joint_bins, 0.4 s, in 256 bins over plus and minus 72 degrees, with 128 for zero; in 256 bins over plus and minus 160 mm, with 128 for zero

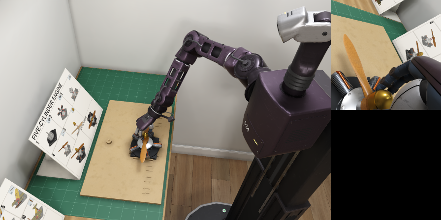R joints 50 73 -106 95 -12 -13 93, 381 -345 107, 0 0 -100, 96 28 0, 22, tips 13 20 105, 21 55 106, 5 55 105, -8 34 48, -18 34 43. Torso joints 870. Base. Camera 549 476 1179, -20 -65 -73, -97 24 5

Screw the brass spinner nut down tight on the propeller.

116 116 146 142 162 52 168 23 128 128 128 127 127 127 128 128 128 128 128 128 128 129 128 128 128 128 128
